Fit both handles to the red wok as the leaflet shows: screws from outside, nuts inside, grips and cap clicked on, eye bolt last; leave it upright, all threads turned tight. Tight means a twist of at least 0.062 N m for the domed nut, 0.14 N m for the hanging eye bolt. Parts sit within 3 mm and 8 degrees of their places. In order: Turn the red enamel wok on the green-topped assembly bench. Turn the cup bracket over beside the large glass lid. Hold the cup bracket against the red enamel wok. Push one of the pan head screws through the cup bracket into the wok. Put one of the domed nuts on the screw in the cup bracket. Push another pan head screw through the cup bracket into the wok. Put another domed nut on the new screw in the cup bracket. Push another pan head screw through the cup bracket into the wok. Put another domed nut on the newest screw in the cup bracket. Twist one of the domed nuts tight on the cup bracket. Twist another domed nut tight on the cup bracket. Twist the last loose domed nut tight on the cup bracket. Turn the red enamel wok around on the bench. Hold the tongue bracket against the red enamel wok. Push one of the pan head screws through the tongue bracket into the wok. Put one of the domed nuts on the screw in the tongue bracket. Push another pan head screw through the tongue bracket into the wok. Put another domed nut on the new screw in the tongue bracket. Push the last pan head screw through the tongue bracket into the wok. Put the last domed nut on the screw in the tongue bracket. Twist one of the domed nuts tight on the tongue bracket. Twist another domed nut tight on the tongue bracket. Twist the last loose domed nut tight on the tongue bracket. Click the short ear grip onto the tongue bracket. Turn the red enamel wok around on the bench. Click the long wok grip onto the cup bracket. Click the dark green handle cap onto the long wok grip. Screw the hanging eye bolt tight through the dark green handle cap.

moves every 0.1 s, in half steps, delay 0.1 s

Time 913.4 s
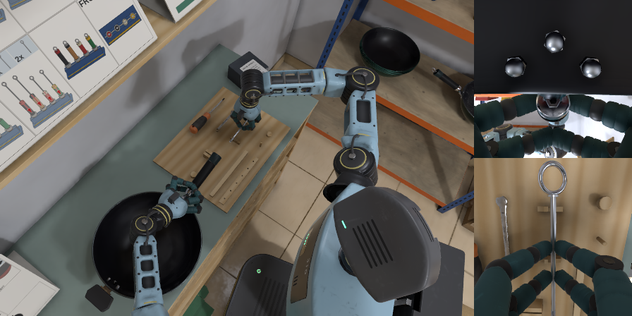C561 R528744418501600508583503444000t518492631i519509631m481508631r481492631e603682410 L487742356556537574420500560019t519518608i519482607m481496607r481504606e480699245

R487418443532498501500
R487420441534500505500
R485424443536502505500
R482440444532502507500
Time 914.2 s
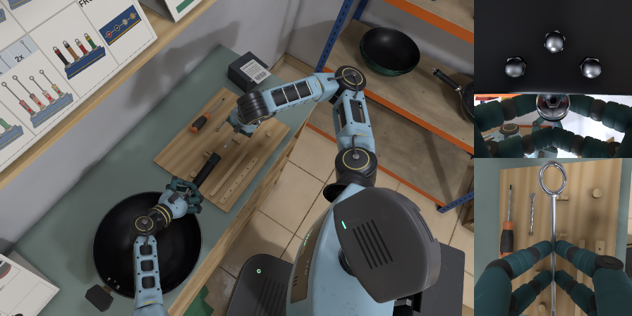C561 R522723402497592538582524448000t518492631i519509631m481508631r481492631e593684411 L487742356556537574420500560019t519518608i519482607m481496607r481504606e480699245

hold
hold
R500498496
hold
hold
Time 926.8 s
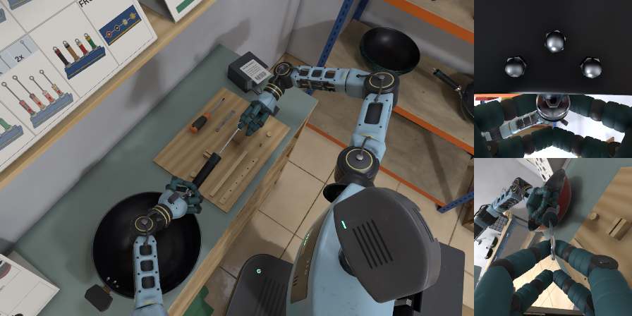C561 R526727401443531424473581553000t518494631i519506632m481506631r481494631e617680405 L487742356556537574420500560019t519518608i519482607m481496607r481504606e480699245

R486502477
R480504470t500501499i500496498
R477506466i500497498r500505498
R475506464t500501499i500497498m500496498
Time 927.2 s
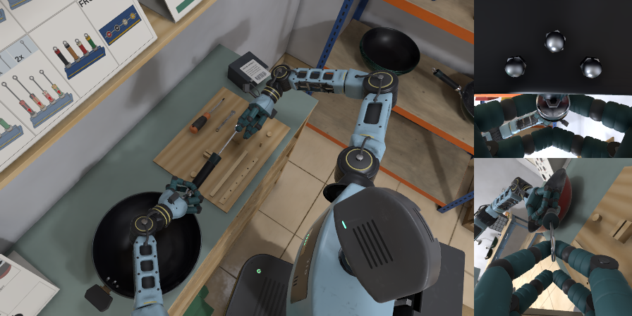C561 R524728398443531424473581553000t518493631i519505631m481506631r481493631e617680405 L487742356556537574420500560019t519518608i519482607m481496607r481504606e480699245

R475506462i500497498
R475508462i500497498r500505498
R475510462r500504498
R473512462
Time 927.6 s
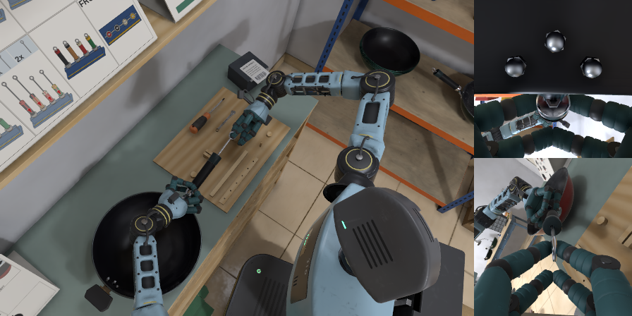C561 R519729392443531424473581553000t518493630i519506631m481506631r481493631e615680406 L487742356556537574420500560019t519518608i519482607m481496607r481504606e480699245

R473512460
R473510460t500501499m500496498
R477510464
R480508468
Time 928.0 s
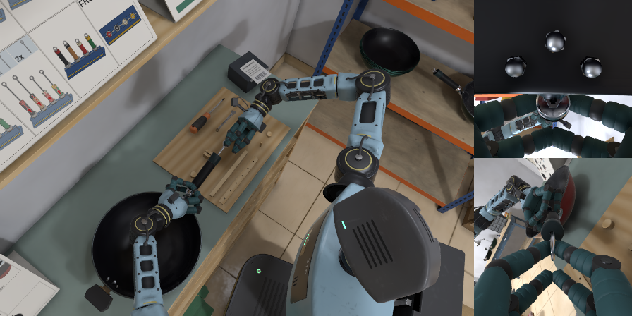C561 R515731386443531424473581553000t518493630i519506630m481506631r481493631e613681407 L487742356556537574420500560019t519518608i519482607m481496607r481504606e480699245

R484506475
R488504479
R491504483
R495502488
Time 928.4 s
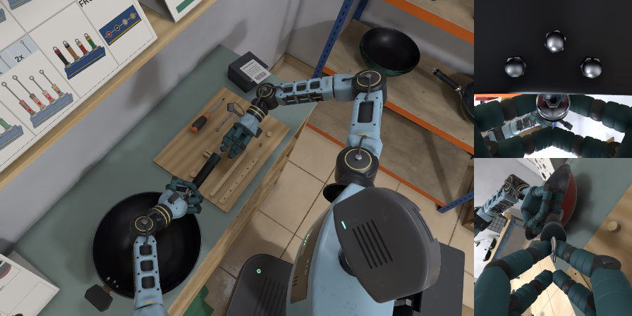C561 R512733383443531424473581553000t518492630i519506630m481506631r481493631e611681408 L487742356556537574420500560019t519518608i519482607m481496607r481504606e480699245

hold
hold
hold
R501492492475514466500m500497498
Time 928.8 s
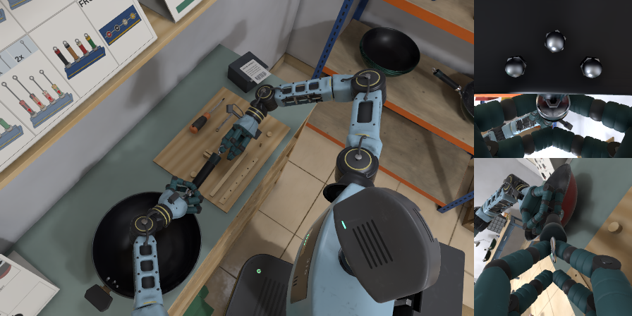C561 R512733382443531424473581553000t518492630i519505630m481506631r481493631e610682408 L487742356556537574420500560019t519518608i519482607m481496607r481504606e480699245

R501486490449528432500
R499480488428538404500r500503498
R497476490420542395500
R495476492416544393500t500504499i500494498m500492497r500507497
